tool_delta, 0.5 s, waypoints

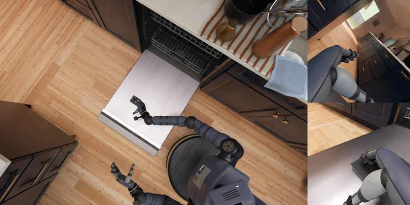R -162 1435 118, -60 79 6, -2 -9 100, 96, tips 15 -12 123, 21 106 124, 4 106 125, -11 108 121, -28 104 102. L -175 1038 -260, 2 -11 99, 100 0 -2, 96, tips 15 12 123, 21 -106 124, 4 -106 125, -13 -107 122, -28 -104 102. Camera 1492, 0 99 11, 100 0 0

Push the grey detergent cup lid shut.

R488498514501500501500r497496502l500500500 L500500500
